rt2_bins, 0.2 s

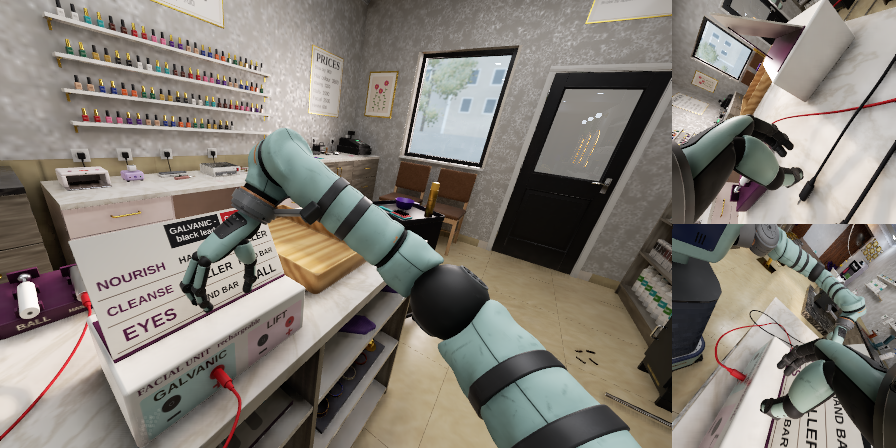R 556 -17 1046, 1 -4 -100, -35 94 -4, 43, tips 12 11 105, 21 67 105, 5 68 105. L 588 324 962, 21 4 -98, -58 81 -9, 24, tips 13 -21 105, 20 -58 105, 6 -58 105. Base. Camera 234 -33 1281, 86 -37 -36, -36 -93 10

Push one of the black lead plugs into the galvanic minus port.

0 128 128 128 128 128 128 117 128 128 128 128 128 128 128 128 128 131 131 123 126 134 132 179 128 128 128 128 128 128 128 128 128 128 128 128
